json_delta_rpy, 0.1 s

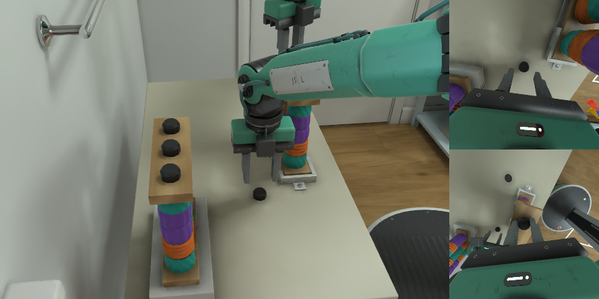R 548 5 218, 0 0 -100, -80 -60 0, 26. L 609 206 55, 0 1 -100, -99 -12 0, 44. Base. Camera 645 881 616, 4 -80 -59, -100 -4 -2

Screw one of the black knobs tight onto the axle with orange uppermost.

{"right": {"position": {"x": -0.5, "y": 0.3, "z": -0.5}, "rotation": {"roll": 0.1, "pitch": -0.3, "yaw": -11.9}, "grip": 0.00}}
